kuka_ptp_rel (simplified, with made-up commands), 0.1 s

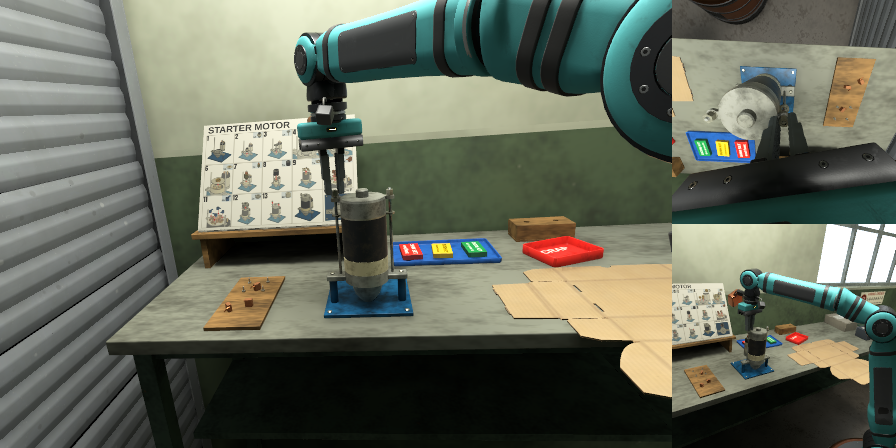R joints -7 10 77 0 93 19, 748 83 243, -1 0 -100, 20 98 -1, 12. Camera 61 352 385, 90 -35 -28, -38 -92 -8

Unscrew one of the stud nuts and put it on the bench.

PTP_REL {A1 0.00, A2 0.00, A3 0.00, A4 -0.02, A5 0.00, A6 -11.68}
GRIP(0.0)
